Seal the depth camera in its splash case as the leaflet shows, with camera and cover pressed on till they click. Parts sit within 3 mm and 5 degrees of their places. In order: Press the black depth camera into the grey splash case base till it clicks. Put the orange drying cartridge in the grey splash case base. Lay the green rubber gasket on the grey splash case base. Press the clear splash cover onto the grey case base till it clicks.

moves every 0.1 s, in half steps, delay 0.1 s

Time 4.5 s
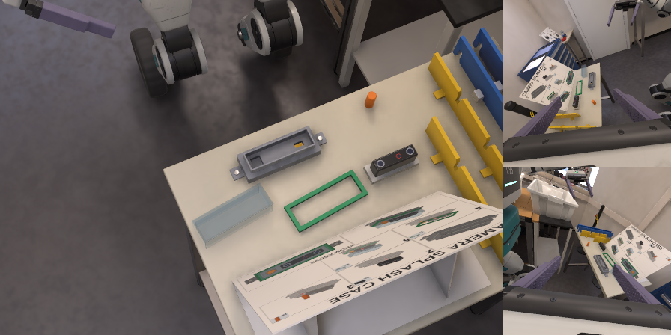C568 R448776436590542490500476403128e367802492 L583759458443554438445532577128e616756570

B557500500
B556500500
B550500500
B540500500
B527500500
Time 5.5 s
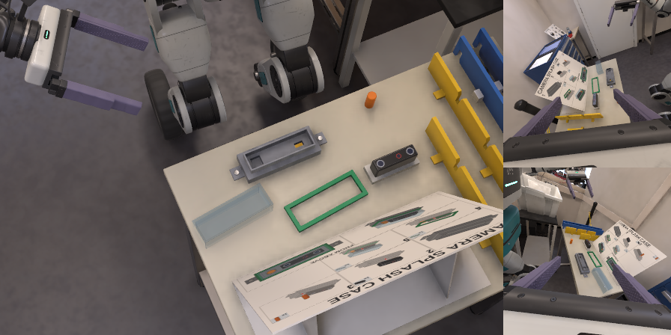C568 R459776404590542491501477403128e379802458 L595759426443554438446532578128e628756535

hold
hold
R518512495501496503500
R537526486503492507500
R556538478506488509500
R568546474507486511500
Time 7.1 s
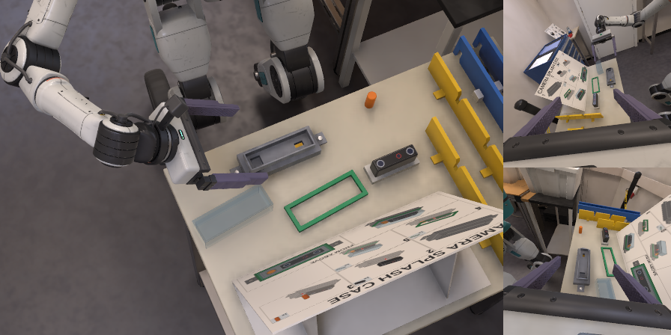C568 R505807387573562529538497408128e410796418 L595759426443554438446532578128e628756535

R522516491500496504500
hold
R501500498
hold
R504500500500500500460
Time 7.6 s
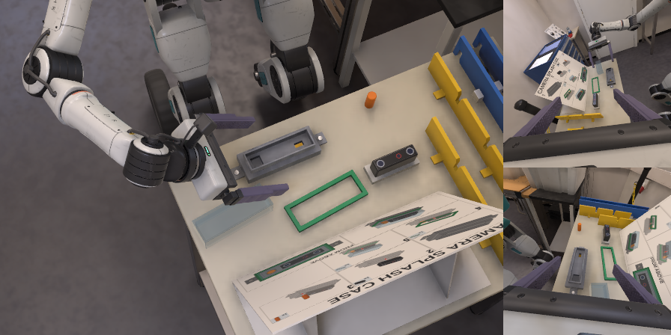C568 R511811384569564532542500409128e417796414 L595759426443554438446532578128e628756535

R522502502500500500460
R543504503500500500460
R568506508
R586506509500502500460
R595508510498502499462
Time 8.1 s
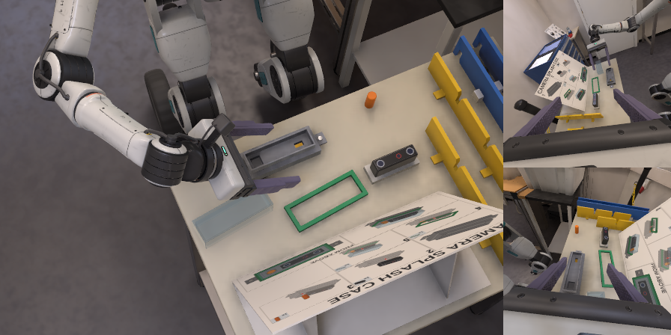C568 R520812385569565533542500409088e424796413 L595759426443554438446532578128e628756535

R598510510
R600508511
R600508511
R598508510
R598510510e583490507
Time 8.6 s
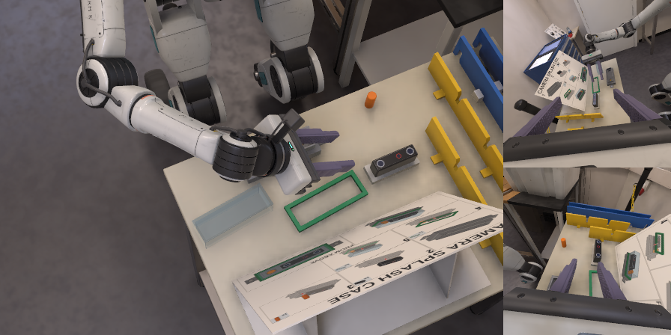C568 R547815388569565532542500409050e444795410 L595759426443554438446532578128e628756535

R596514508
R589516509
R565520505
R539524501
R517516499
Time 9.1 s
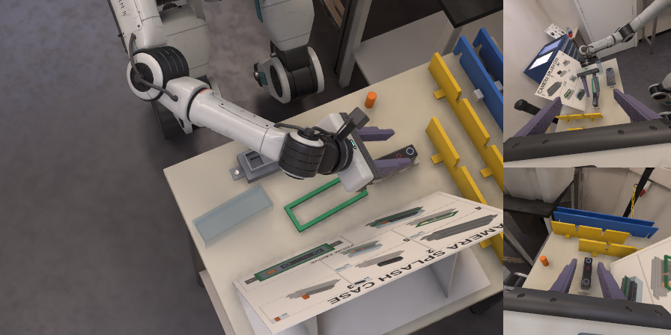C568 R571819391569565532542500409050e465790413 L595759426443554438446532578128e628756535

R506504499
hold
hold
R507514504501500498500
R514526509
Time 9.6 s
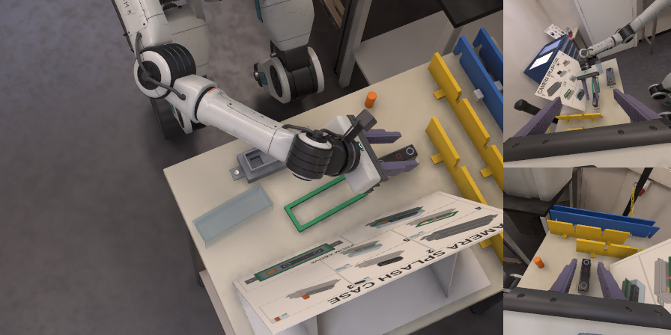C568 R573821391570564531542499409050e466790414 L595759426443554438446532578128e628756535

R515528510
R510522506
R504514505
R502504501
hold
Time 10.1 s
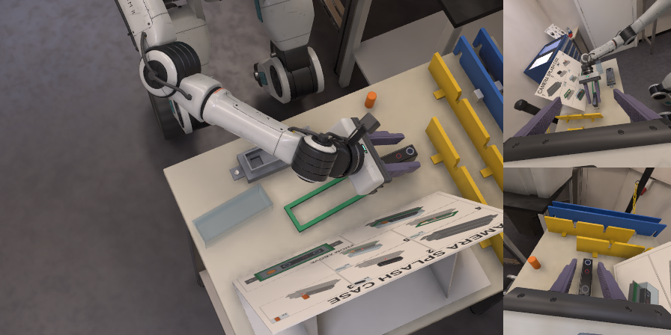C568 R576827393570564532542500409050e468792416 L595759426443554438446532578128e628756535

R500498500500500500460
R500500500500500500460
R500500500500500500460
hold
R500500500500500500460
R500500500500500500476
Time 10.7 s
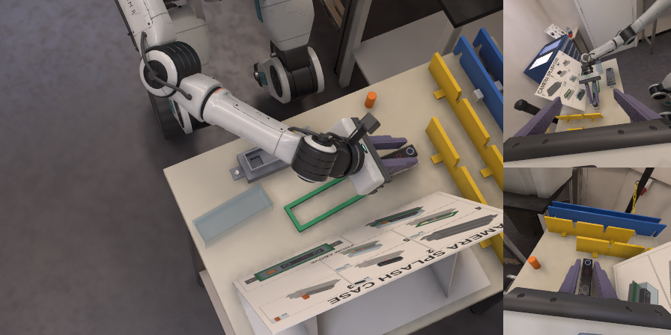C568 R576827393570564532542500409024e469792416 L595759426443554438446532578128e628756535

hold
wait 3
R497478501
R490454501
R461448506
R425458510
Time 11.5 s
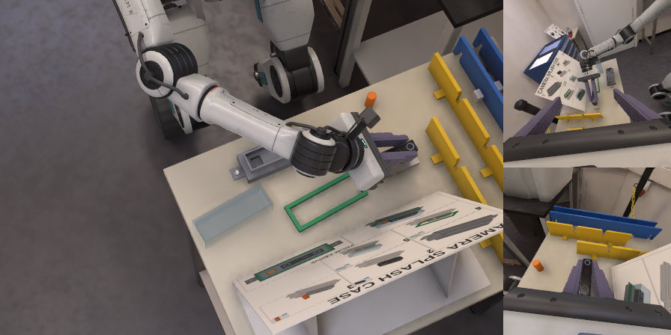C568 R574820393570564532542499409023e467791414 L595759426443554438446532578128e628756535

R405474511
R397488513503498499500e412536501
R394500514
R394504514
R397504513
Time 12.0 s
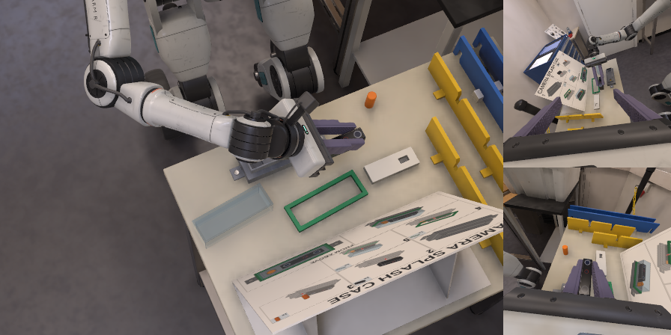C568 R548816396570564531541499409023e444799413 L595759426443554438446532578128e628756535

R403506515
R423506510
R445504508
R471502505
hold
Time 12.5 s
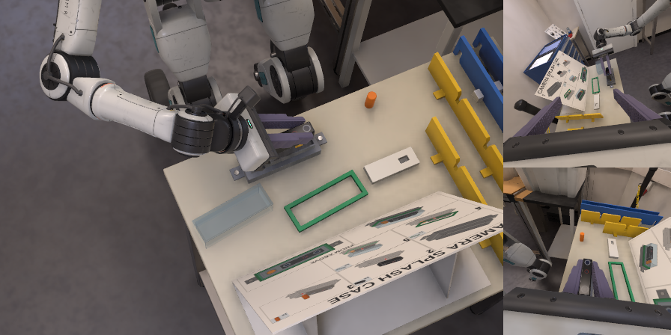C568 R527817399570564532541500409023e423802417 L595759426443554438446532578128e628756535

hold
hold
R501510498
R499520497
R498524499
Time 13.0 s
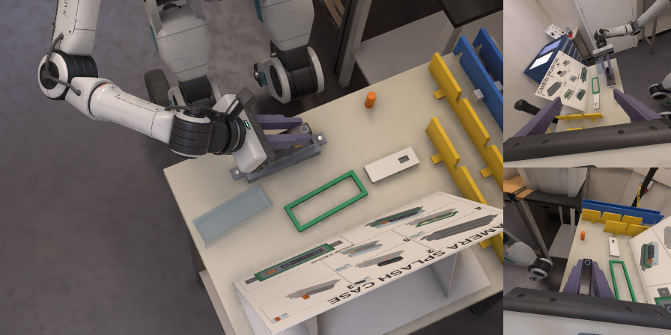C568 R527818399570564532542500409023e422802417 L595759426443554438446532578128e628756535

R498526499
R500522500
R500518500
R500512500
hold
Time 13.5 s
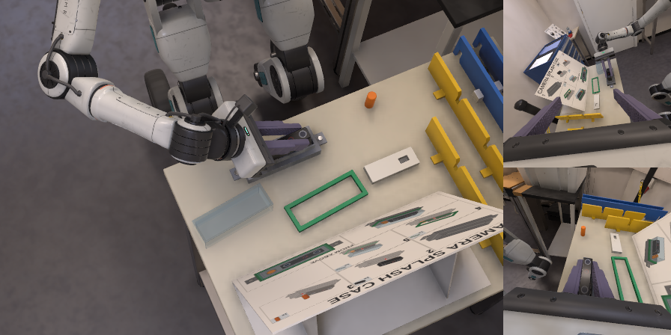C568 R527824399570563532542500409023e422805419 L595759426443554438446532578128e628756535

hold
hold
R500504500
R500510500
hold
hold
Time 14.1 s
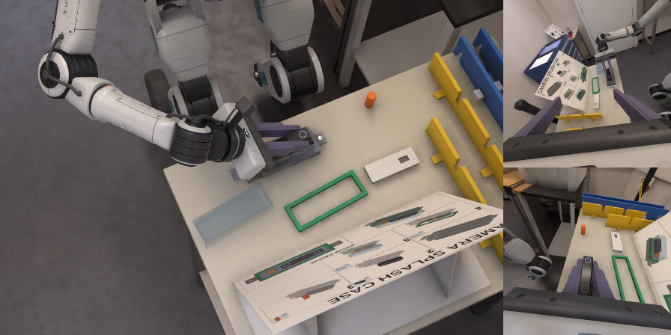C568 R527826399570564532542500409023e422805420 L595759426443554438446532578128e628756535

hold
R500498500
R500494500
hold
hold
hold
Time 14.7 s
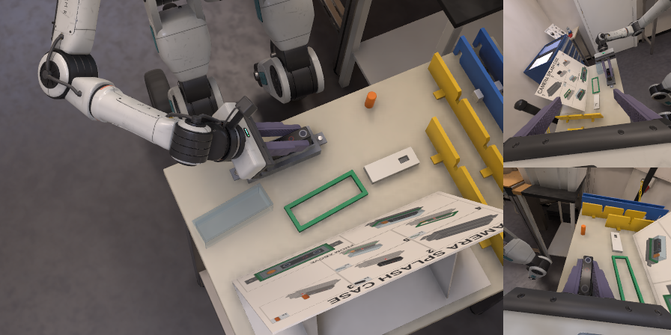C568 R527825399570564532542500409023e422805420 L595759426443554438446532578128e628756535

R500482500
R500468500
R500476500
hold
hold
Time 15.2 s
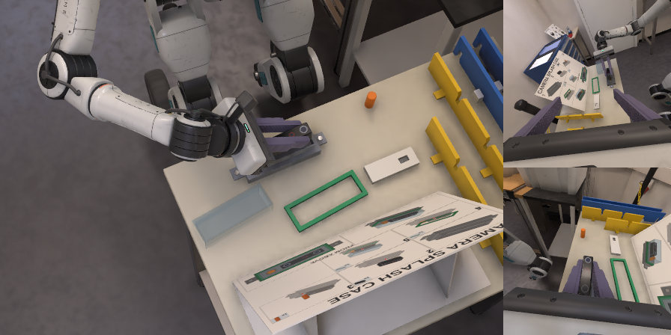C568 R527821399570564532542500409023e422803418 L595759426443554438446532578128e628756535

hold
R500510500
R500520500
R500522500
R500520500500500500515
R500512500500500500513
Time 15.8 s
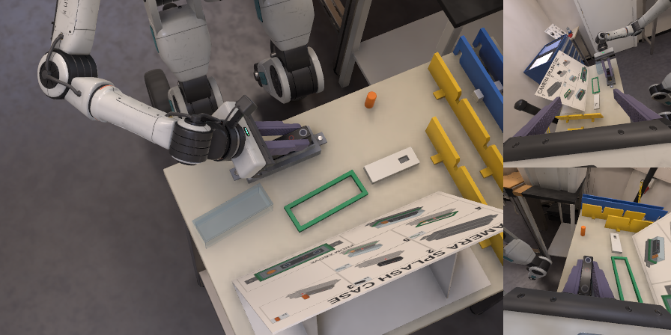C568 R527824399570563532542500409023e422804419 L595759426443554438446532578128e628756535

R500504500
hold
hold
hold
R500498500
R502490501
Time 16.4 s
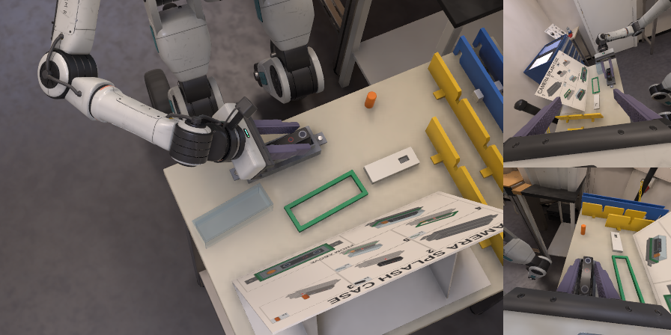C568 R527825399570563532542500409036e422805420 L595759426443554438446532578128e628756535

R503484502
R502488501
hold
hold
R500500500
R500500500500500500464
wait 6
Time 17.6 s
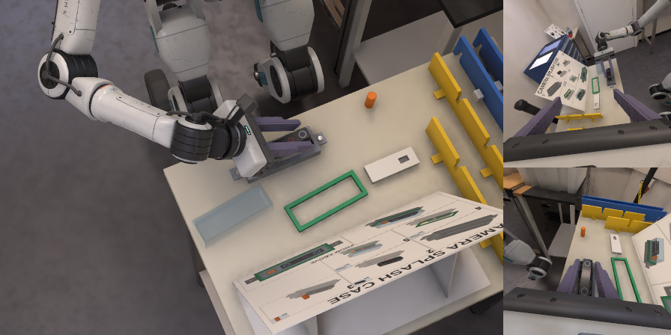C568 R527823399570563532542500409036e422804419 L595759426443554438446532578128e628756535

hold
hold
hold
hold
R500494500498500503500
R500488500496500507500e511494493
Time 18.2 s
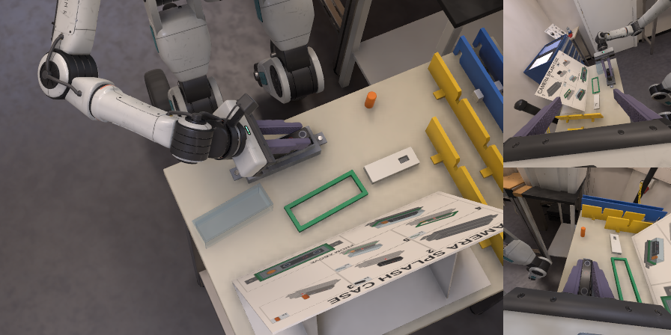C568 R527823399570564532542500409023e422804419 L595759426443554438446532578128e628756535

R502488501496500510500
R501494498496500510500
R501496498496500510500
R500498500495500508500
R499498502497500505500
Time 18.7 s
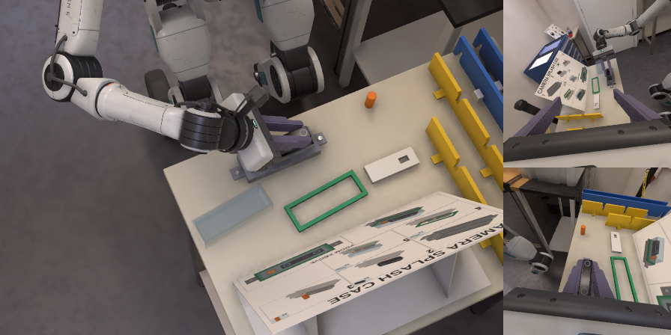C568 R527821399564571530542500409023e425802416 L595759426443554438446532578128e628756535

hold
hold
hold
R503508499
R503516499500498500500
R502518501
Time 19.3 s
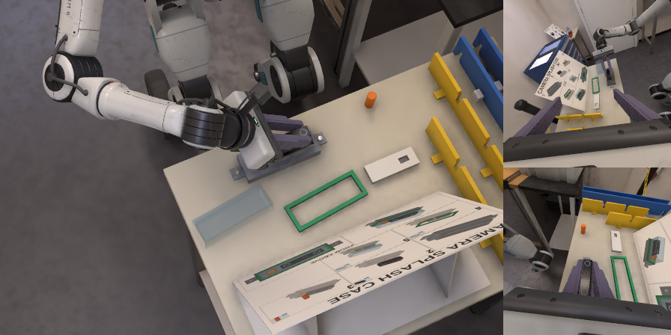C568 R527821399563572529542500409023e425801416 L595759426443554438446532578128e628756535

R500514500
R498508499
hold
R500500500
hold
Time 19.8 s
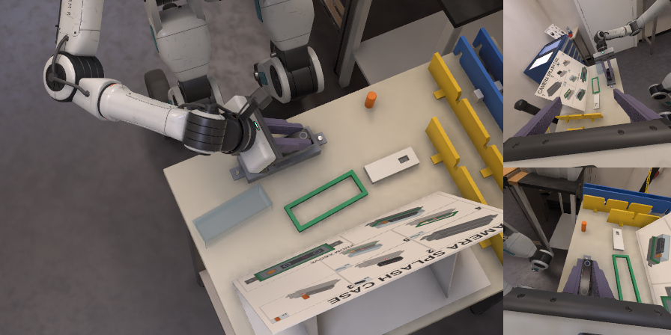C568 R527824399563572530542500409023e425802417 L595759426443554438446532578128e628756535

R500502500
R500506500
R500510500
R500510500
hold
hold
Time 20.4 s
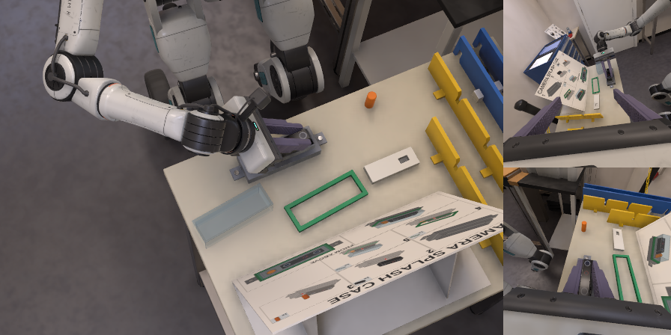C568 R527825399563571530543500409023e425802417 L595759426443554438446532578128e628756535

R501502498
R501496498
hold
hold
R501496498499500502517
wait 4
